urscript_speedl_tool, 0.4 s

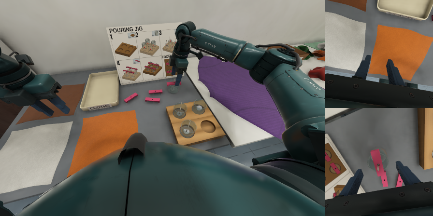R 69 350 483, -9 100 2, 15 4 -99, 80. L -344 284 213, 0 100 0, 98 0 20, 39. Base. Head -12 52. Camera 446, 0 78 62, 100 0 0

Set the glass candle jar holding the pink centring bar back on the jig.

speedl(in_tool([-0.002, -0.005, 0.024, -0.07, 0.17, -0.01]), a=5) # right
rq_move(70) # right
speedl(in_tool([0.000, 0.000, 0.000, 0.00, 0.00, 0.00]), a=5) # left
rq_move(165) # left
set_base([0.000, 0.000, 0.000])
set_head([0.00, 0.00])
